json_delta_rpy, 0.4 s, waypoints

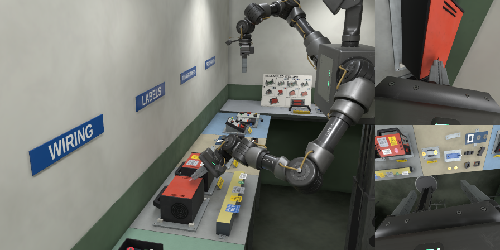R 451 -355 1359, 0 0 -100, 0 -100 0, 110. L 639 188 1000, 73 -8 -67, 67 -8 74, 0. Base. Camera 479 1523 1612, 13 -95 -28, -99 -14 -1

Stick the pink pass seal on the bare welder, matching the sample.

{"right": {"position": {"x": 0.4, "y": -0.5, "z": -0.3}}, "left": {"position": {"x": 3.0, "y": -1.4, "z": -5.9}, "rotation": {"roll": 0.0, "pitch": 0.0, "yaw": -0.5}}, "base": {"forward": 0.1, "left": 0.0, "turn_left": 0.0}}
